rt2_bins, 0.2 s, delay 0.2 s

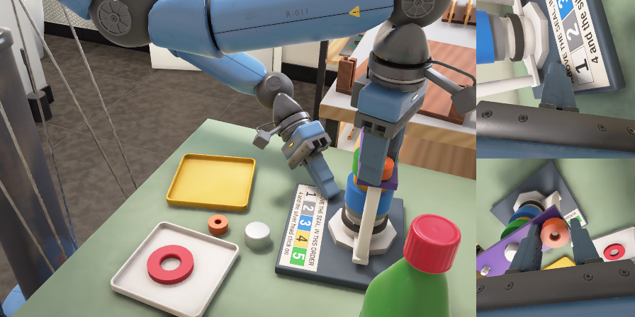R 681 -168 1055, 0 0 -100, -37 -93 0, 40. L 617 -16 876, 61 -57 -54, -39 37 -84, 0. Base. Camera 644 -693 1418, -23 78 -58, 96 28 -1

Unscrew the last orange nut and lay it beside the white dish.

0 128 128 128 127 129 42 146 128 128 128 128 128 128 255 128 128 128
